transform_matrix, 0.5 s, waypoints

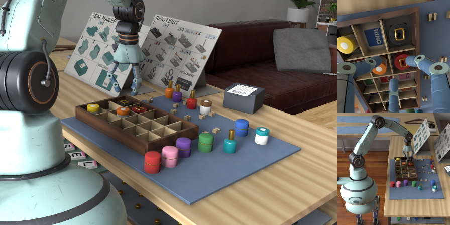R 237 -457 112, 0 -3 -100, -58 -82 2, 51, tips 0 -33 146, 29 17 147, -29 17 147. Base. Camera -789 271 518, 70 -62 -36, -64 -76 6
matrix: 0.817 -0.577 -0.004 0.237 -0.577 -0.816 -0.027 -0.457 0.012 0.025 -1.000 0.112; gripper: 0.051; thumb: 0.000 -0.033 0.146; index: 0.029 0.017 0.147; middle: -0.029 0.017 0.147
base: 0.000 0.000 0.000

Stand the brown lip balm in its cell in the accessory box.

matrix: 0.994 -0.107 0.016 0.171 -0.105 -0.990 -0.094 -0.633 0.026 0.092 -0.995 0.112; gripper: 0.050; index: 0.029 0.017 0.146
